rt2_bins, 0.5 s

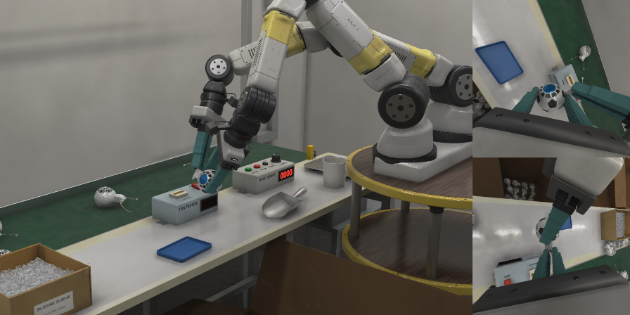R 478 521 173, -12 46 -88, -14 87 48, 8. L 420 538 149, 57 -1 -82, 64 -61 45, 62. Camera -729 1814 695, 62 -74 -27, -77 -64 1

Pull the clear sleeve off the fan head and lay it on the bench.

0 126 124 137 128 128 128 255 128 128 128 128 128 128 134
